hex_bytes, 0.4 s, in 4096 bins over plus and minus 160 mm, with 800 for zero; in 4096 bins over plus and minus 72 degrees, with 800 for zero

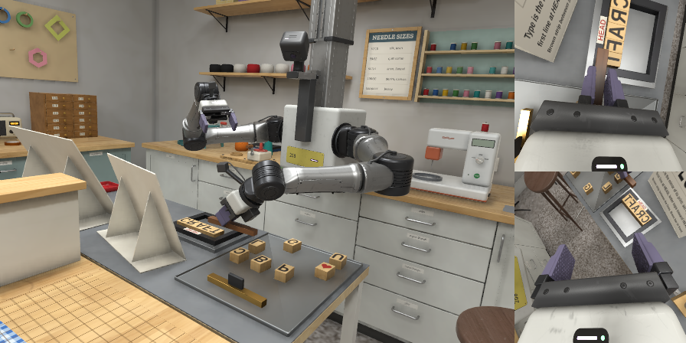R -120 103 1221, 38 63 -67, -90 8 -43, 94. L -64 312 893, -59 70 41, 57 0 82, 17. Base. Camera 409, 1 20 98, 100 -6 0

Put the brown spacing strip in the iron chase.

800800800800800800000AEFAAABDF7F580280FFFF800800800
